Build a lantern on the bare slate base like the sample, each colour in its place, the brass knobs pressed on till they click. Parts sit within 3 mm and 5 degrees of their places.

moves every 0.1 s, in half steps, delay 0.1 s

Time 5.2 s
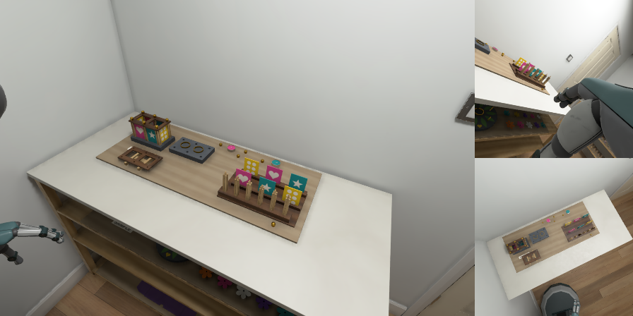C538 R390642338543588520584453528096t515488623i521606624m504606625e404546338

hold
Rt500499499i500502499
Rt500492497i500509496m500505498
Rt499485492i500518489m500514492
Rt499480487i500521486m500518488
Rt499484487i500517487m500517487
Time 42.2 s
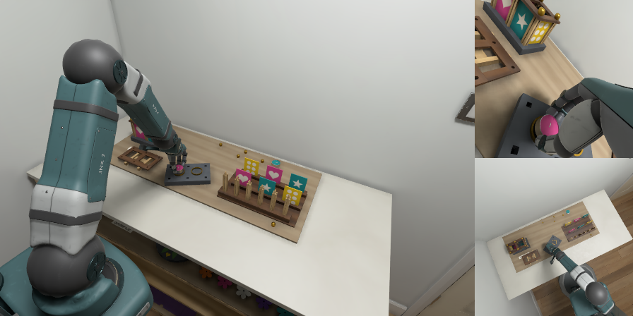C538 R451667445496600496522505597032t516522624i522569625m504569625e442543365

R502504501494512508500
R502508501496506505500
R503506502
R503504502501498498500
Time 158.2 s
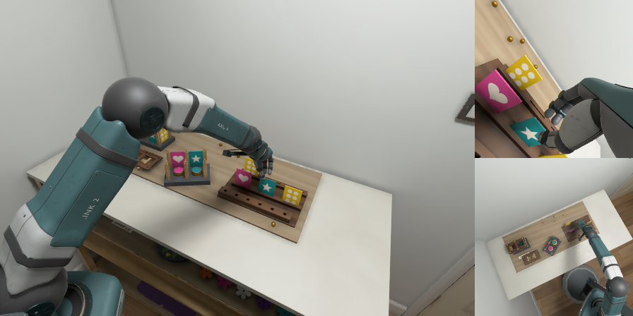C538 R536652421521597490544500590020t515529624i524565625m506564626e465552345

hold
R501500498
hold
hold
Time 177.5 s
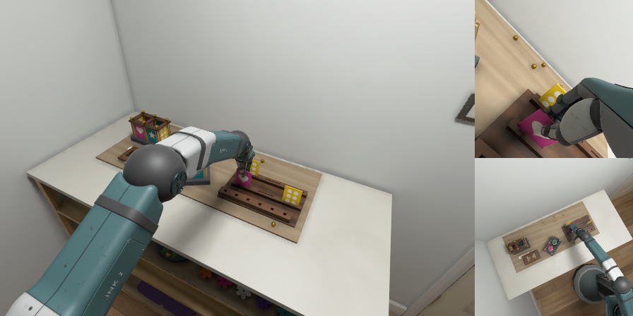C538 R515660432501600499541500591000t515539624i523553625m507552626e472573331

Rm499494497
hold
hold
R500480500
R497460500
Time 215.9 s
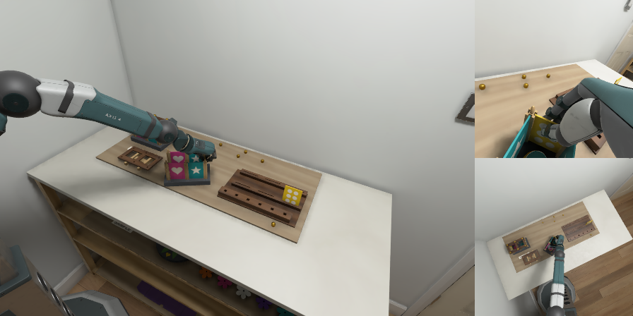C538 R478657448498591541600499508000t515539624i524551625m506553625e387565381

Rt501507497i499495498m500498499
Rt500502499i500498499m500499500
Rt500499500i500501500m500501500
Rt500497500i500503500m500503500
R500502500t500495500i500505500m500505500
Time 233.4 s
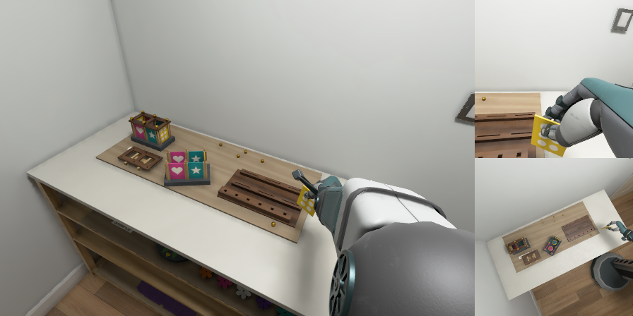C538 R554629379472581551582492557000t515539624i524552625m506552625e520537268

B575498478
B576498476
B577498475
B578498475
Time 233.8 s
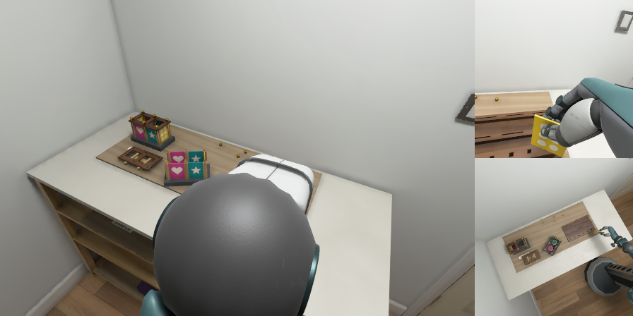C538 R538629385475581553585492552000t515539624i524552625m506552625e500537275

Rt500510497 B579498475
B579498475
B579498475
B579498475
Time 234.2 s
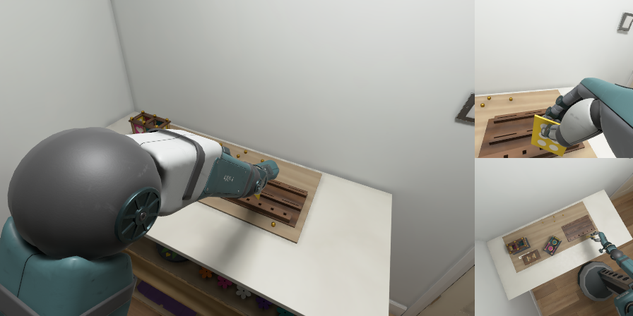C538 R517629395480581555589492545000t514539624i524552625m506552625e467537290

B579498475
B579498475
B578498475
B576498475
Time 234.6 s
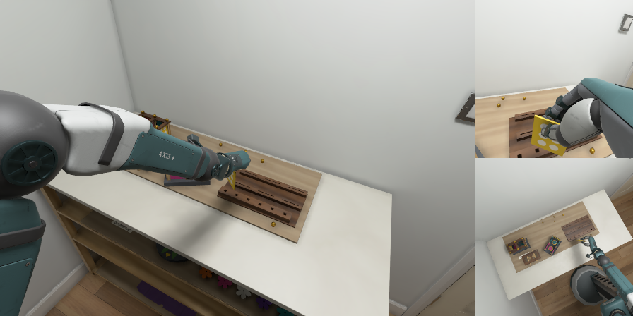C538 R498629405484581556592492538000t514539624i524552625m506552625e441537305

B575498476
B574498477
B572498478
B570498478
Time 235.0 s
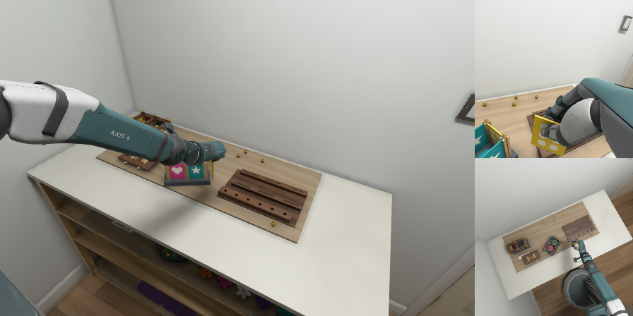C538 R484629415488581557594492532000t514539624i524552625m506552625e423537316

B568499479
B566499479
B563499479
B560499479
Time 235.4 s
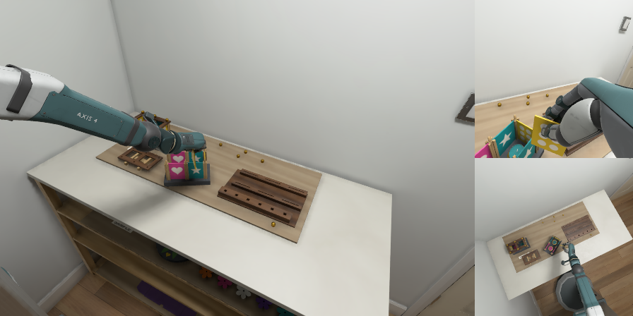C538 R467629428492581558596492525000t514539624i524552625m506552625e398537335

B558499481
R499500502 B555499482
B552499484
B548499485
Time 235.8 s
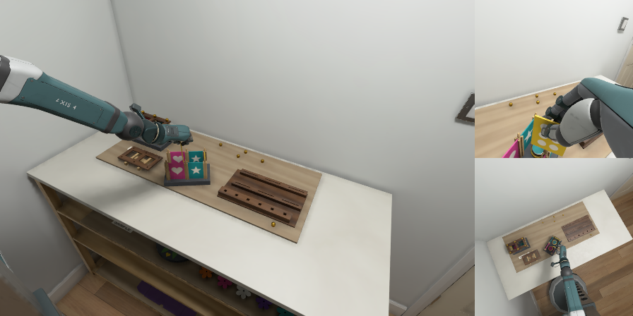C538 R458629436495581558598492520000t514539624i524552625m506552625e385537345

R501500498 B544499486
B541499487
B537499489
B534499490
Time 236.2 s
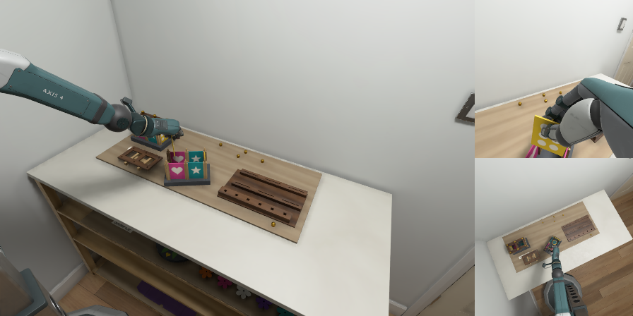C538 R448629445497581558598492515000t514539624i524552625m506552625e370537359

B530499491
B526500493
B521500495
B517500496
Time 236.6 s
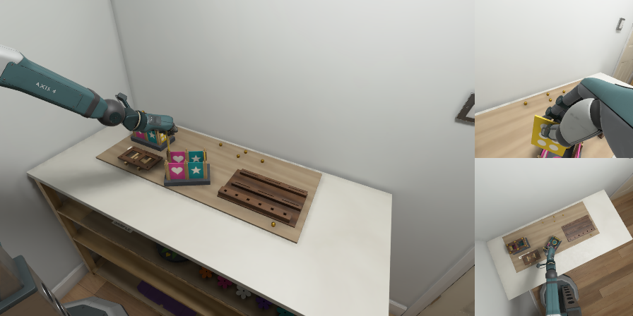C538 R442629451499581558599492513000t514539624i524552625m506552625e363537367

B513500495
B509500496
hold
hold
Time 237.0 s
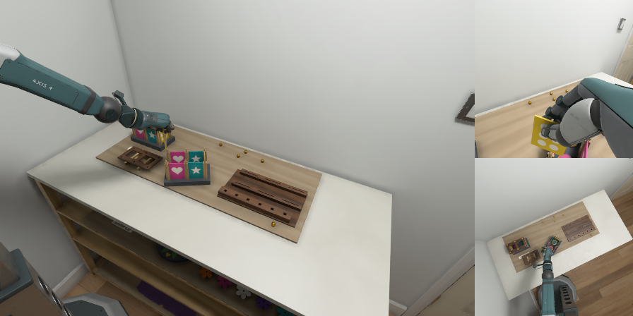C538 R440629454499581558599492512000t514539624i524552625m506552625e361537369

hold
hold
hold
R505494481500504500500 B500500500
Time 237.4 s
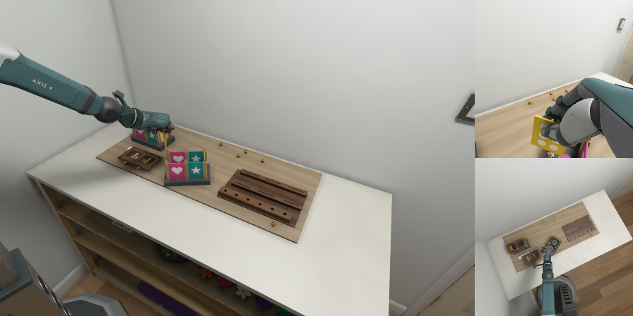C538 R440629453499581558599492512000t514539624i524552625m506552625e361537369

R510490462499508502500
R510492452499508502500
R510502455499508502500
R508516471
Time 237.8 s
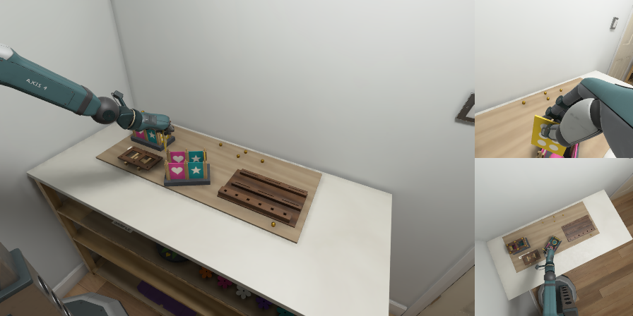C538 R442628447501581558599493508000t514539624i524552625m506552625e360536366

R504524488
R502520497
hold
hold
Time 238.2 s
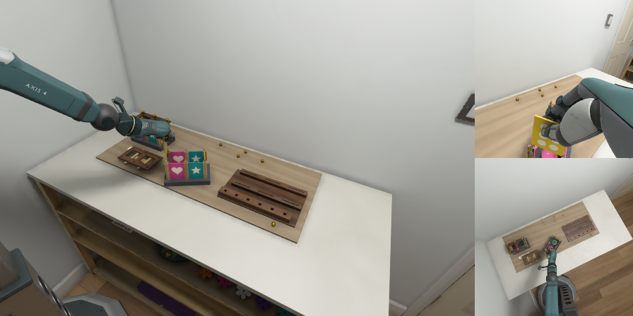C538 R443632444502582558600493506000t514539624i524552625m506552625e361536366

Rt501510497i499496499
hold
R498502499502502501500
hold
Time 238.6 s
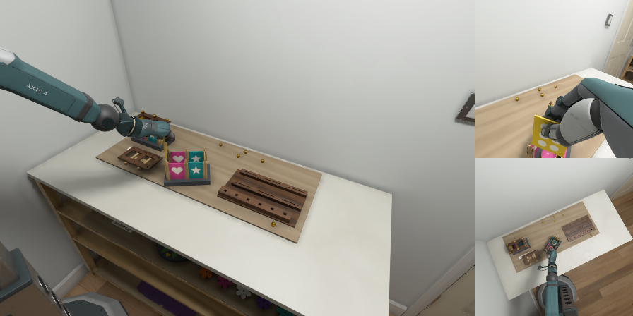C538 R443631443502582558600493506000t515539624i524552626m506552625e361536366

R498502499
R500504500
R500510500
R500514500
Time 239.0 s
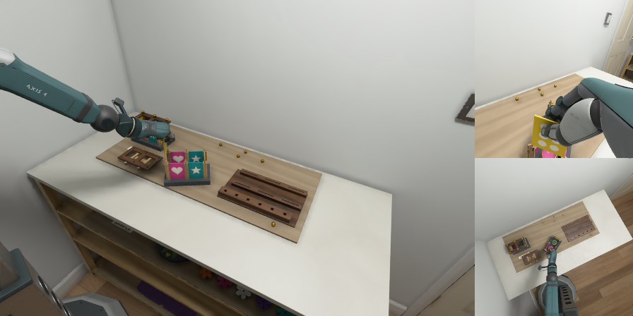C538 R443632443502581558600494505000t515539624i524552626m506552625e361536366

R500516500
R500514500
R500512500
R500508500
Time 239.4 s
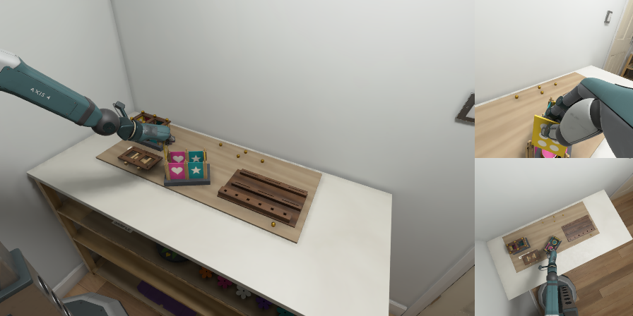C538 R443635443502581558600494505000t515539624i524552626m506552625e362537367

R500506497
R501504496
R501504496
R500506497
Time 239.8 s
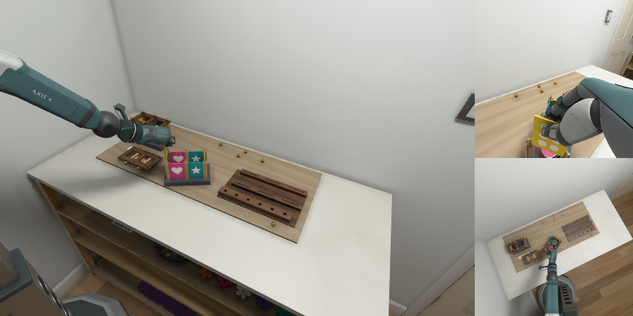C538 R443637443502581558600494505000t515539624i524552626m506552625e363538367

R500510500
R499512502
R500508503
hold
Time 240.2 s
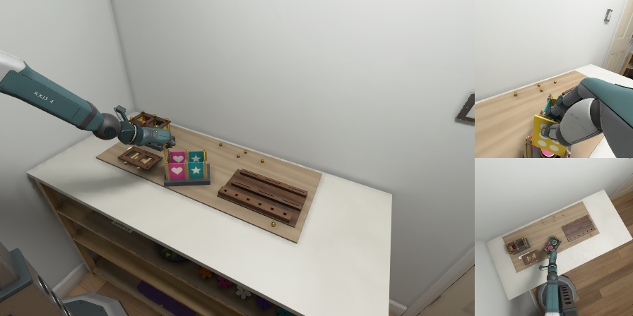C538 R443638443502581558600494505000t515539624i524552626m506552625e364538368

R500500500
hold
hold
hold
R500512503497498500500
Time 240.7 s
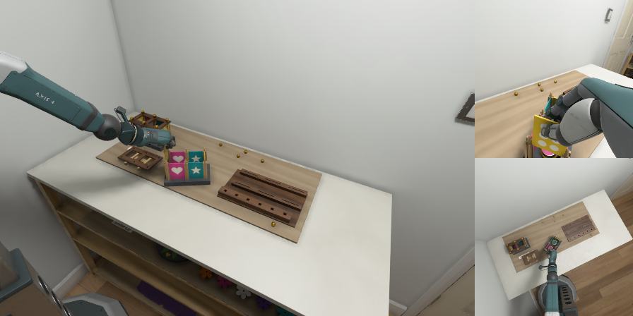C538 R443639443502581558600494505000t515539624i524552626m506552625e364539368

R499526504494496501500
R499534507493494499500
R501534506
R500542503498498499500
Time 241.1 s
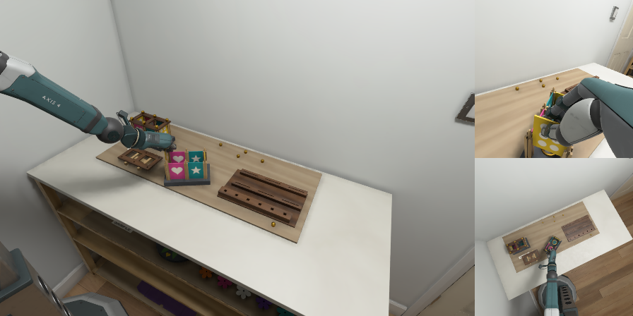C538 R443644444501583555599494508000t515539624i524552626m506552625e366541370

R499552502
R500554500
R500546500
R500528500
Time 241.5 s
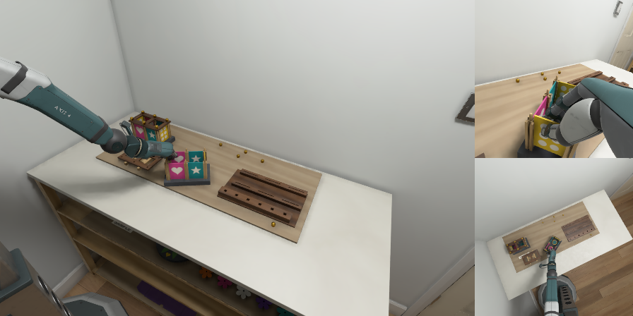C538 R443654444501583555599494509000t515539624i524552626m506552625e371545374

hold
hold
Rt501508497m500496498
Rt500503499i500499499m500499499
Rt500499500i500501500m500501500
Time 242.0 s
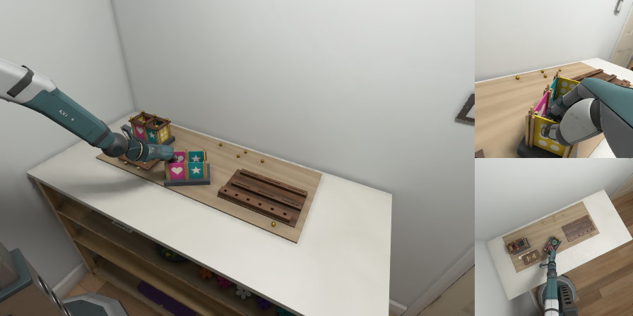C538 R443657444501583555599494509000t515538624i524552626m506552625e372547375

Rt500497500i500503500m500503500
Rt500495500i500505500m500505500
Rt500490500i499512500m500510500
R500500500t500494500i500509500
Rm500505500
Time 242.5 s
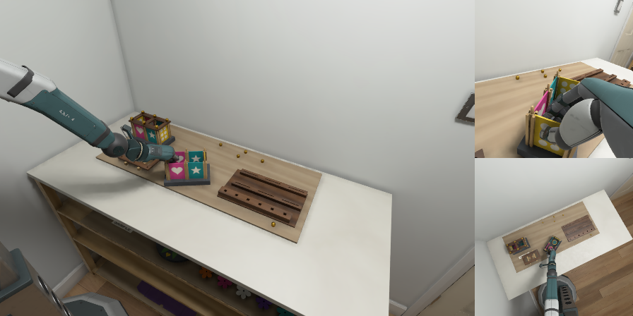C538 R443657444501583555599494509015t515531624i524561626m506561625e372547375

Ri500501500
hold
hold
Rt500501500
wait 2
R500480500
R500464500
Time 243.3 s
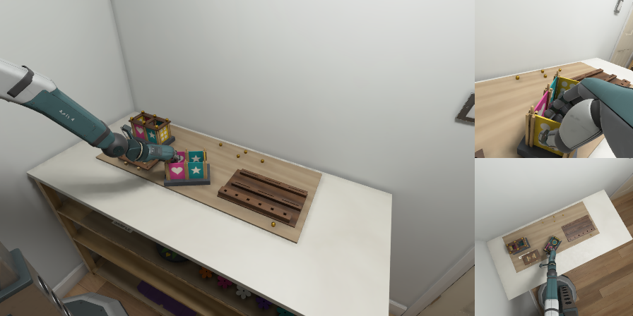C538 R443657444501583555599494509018t515530624i524564626m506563625e372546375

R498470499
hold
hold
hold
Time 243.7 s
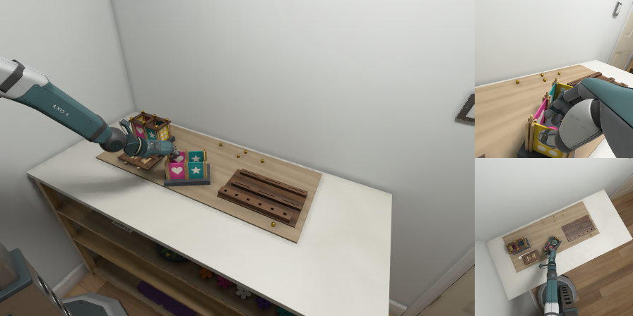C538 R443652444501583555599493509018t515530624i524564626m506563625e370545374

hold
hold
Rt500499500i500502500m500499500
Rt500490502i499512502m499492494
Rt500475502i497527502m499482477
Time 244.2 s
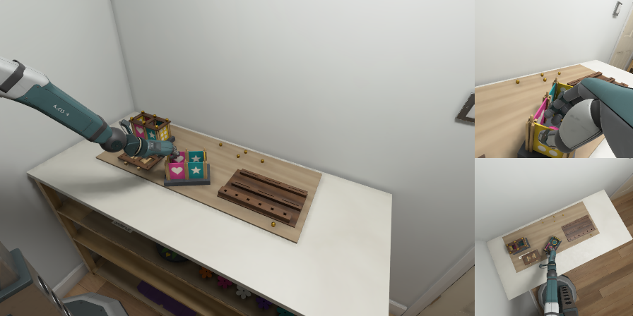C538 R443652444501583555599494509019t515530624i524565626m506563625e370545374

Rt500465500i496534499m499483462
Rt500468497i493528496m501490463
Ri494515496m501499476
Rm501500488
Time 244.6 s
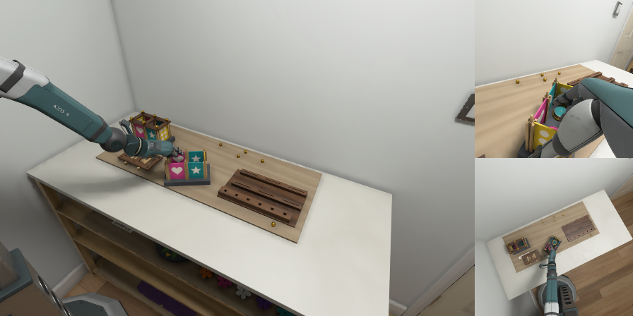C538 R443652444501583555599494509068t515491624i517604625m506543580e370545374

hold
Rt501499500
R498490503497498500500m500500499
R492472507494494498500
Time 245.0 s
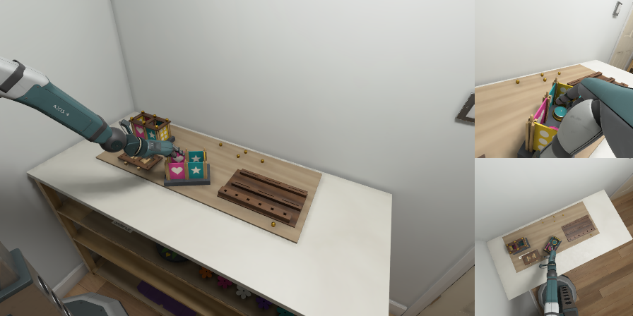C538 R443652444500584555599494509072t515488623i515606624m506543575e370545374

R482466514488486496500
R471478520482480494500
R463496527481474492500
R461508530479472491500
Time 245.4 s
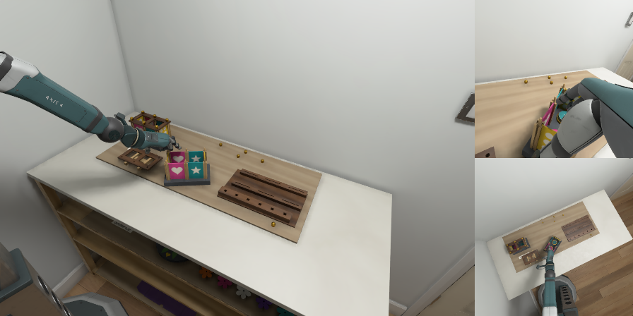C538 R438647447498588547597492521071t515488623i515606624m506543574e366542372

R460512532479470491500
R458514533479470491500
R457516532479468491500
R458518530479468491500
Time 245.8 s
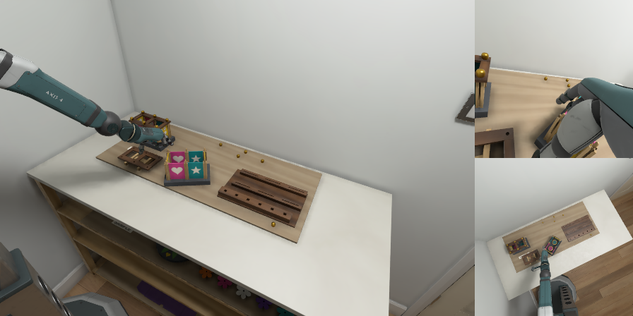C538 R430650453495595532590490542071t515488623i515606624m506543574e364542375

R458516530480468489500
R458516530482470491500
R458516530482468491500
R458516530482468491500
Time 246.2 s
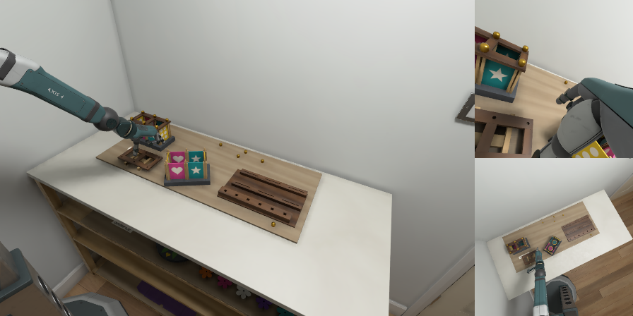C538 R422654458497598517577492563071t515488623i515606624m506543574e363543379

R458518530482468491500
R456520529482468491500
R456522529485468490500
R458528530485468490500
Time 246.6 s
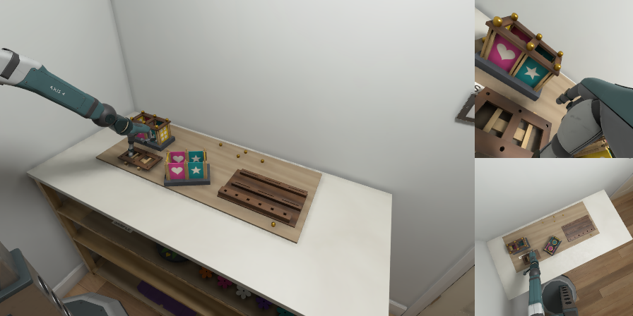C538 R412658464502600502558497582071t515488623i515606624m506543574e360546385

R465540525486472492500
R476548517491482495500
R485542509495490496500
R492520504498496499500
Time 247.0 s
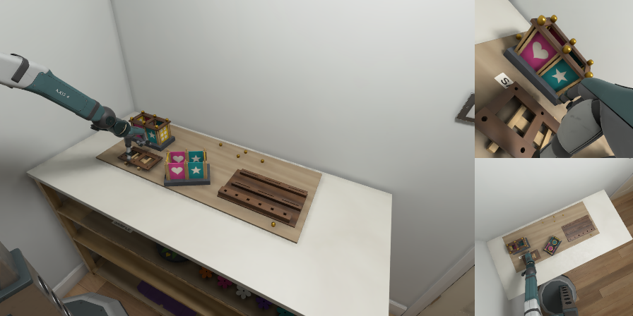C538 R407666467507600496545501589071t515488623i515606624m506543574e361550389

R496504502
hold
hold
hold
R500516500
